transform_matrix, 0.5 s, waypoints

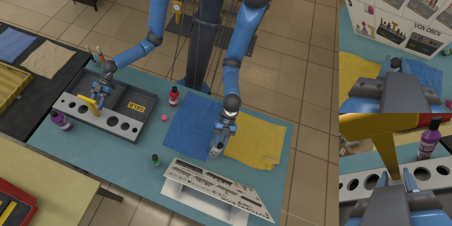R 626 -370 942, 89 0 -46, 0 -100 0, 44. L 587 306 969, 65 12 -75, 18 -98 -1, 27. Base. Camera 972 182 1911, -43 -16 -89, -38 92 2
right matrix: 0.463 -0.003 0.886 0.626 0.001 -1.000 -0.004 -0.370 0.887 0.003 -0.463 0.942; gripper: 0.044
left matrix: 0.736 0.178 0.654 0.587 0.129 -0.984 0.123 0.306 0.665 -0.006 -0.747 0.969; gripper: 0.027
base: 0.000 0.000 0.000

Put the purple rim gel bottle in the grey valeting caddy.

right matrix: 0.607 -0.087 0.790 0.612 -0.070 -0.996 -0.056 -0.451 0.792 -0.021 -0.611 0.984
left matrix: 0.735 0.177 0.655 0.587 0.131 -0.984 0.119 0.306 0.665 -0.002 -0.747 0.968; gripper: 0.000
